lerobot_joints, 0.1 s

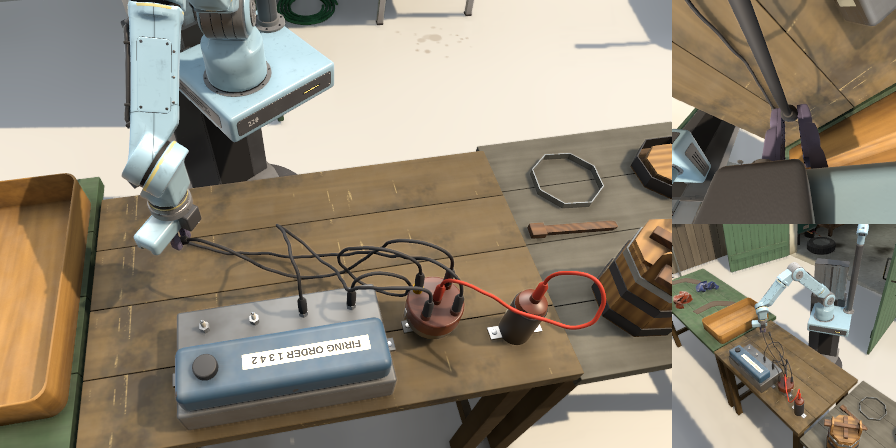R joints 41 38 -3 97 -14 54 -81, 445 -371 146, -3 -1 -100, 39 -92 0, 14. Torso joints 529. Base. Camera 1018 -512 923, -44 38 -82, 66 76 0
{"j1.pos": 41.3, "j2.pos": 37.9, "j3.pos": -3.0, "j4.pos": 96.7, "j5.pos": -13.9, "j6.pos": 53.8, "j7.pos": -81.3, "grip.pos": 19, "t1.pos": 529.1, "forward.pos": 0.0, "left.pos": 0.0, "turn_left.pos": 0.0}

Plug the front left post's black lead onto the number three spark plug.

{"j1.pos": 47.5, "j2.pos": 39.1, "j3.pos": 3.5, "j4.pos": 91.0, "j5.pos": -7.0, "j6.pos": 54.8, "j7.pos": -87.5, "grip.pos": 0, "t1.pos": 529.1, "forward.pos": -0.1, "left.pos": -0.1, "turn_left.pos": 0.0}
